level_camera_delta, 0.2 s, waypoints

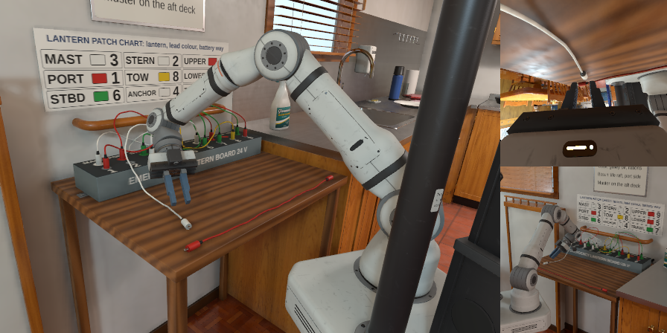R -145 342 710, 33 64 -70, 90 0 43, 22. Base. Camera 392, 2 33 94, 100 -6 0

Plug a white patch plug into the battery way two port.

R507504484500493500500 B500500500
